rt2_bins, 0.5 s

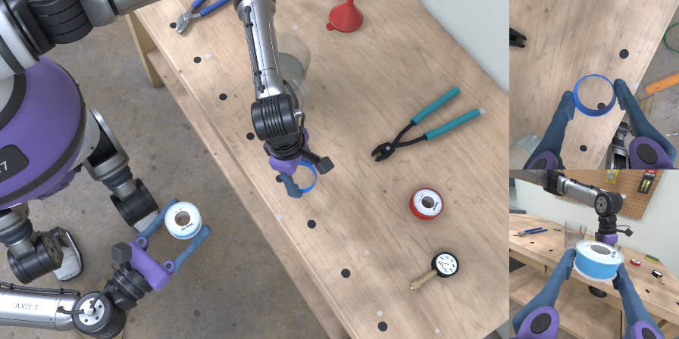R 478 265 158, -31 95 0, 95 31 0, 57. L 484 510 61, 25 18 -95, 58 -82 0, 63. Camera 743 234 984, -32 20 -93, 53 85 0

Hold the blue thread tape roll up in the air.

0 128 128 128 128 128 128 138 128 128 98 127 127 128 35
